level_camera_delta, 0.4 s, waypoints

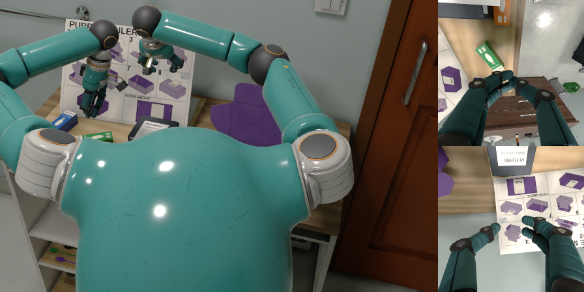R -126 725 1191, 8 84 54, -98 -5 22, 35, tips 0 -27 145, 12 26 146, -12 26 147. L -316 807 1085, -26 97 -3, -27 -10 -96, 0, tips 0 4 145, 12 -4 147, -12 -4 146. Base. Camera 995, 2 64 76, 100 -4 0

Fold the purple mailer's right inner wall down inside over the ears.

R501500500500500500501t500499500i500500500m500500500 L501500500500500500500t500499500i500503499m500502499 B513518500
